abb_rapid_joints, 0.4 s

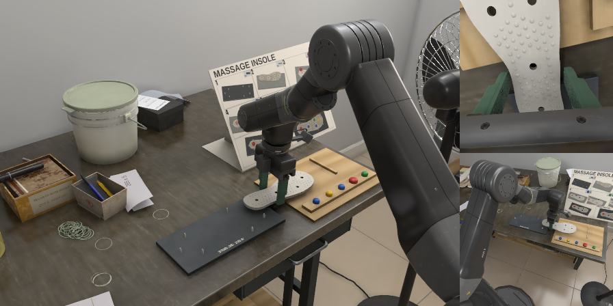R joints -5 61 61 3 59 85, 692 2 783, -1 4 -100, -99 -15 1, 65. Torso joints 405. Base. Camera -170 473 1473, 80 -33 -51, -38 -93 0
MoveAbsJ [-5.3,60.6,60.7,2.6,59.2,85.2], vmax, fine, tool0;
g_MoveTo 65.1;
Set_torso [404.7];
Set_base [0.0,0.0,0.0];

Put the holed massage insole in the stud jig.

MoveAbsJ [-5.4,60.3,60.9,2.3,59.3,85.2], vmax, fine, tool0;
g_MoveTo 48.1;
Set_base [0.0,-0.1,0.0];
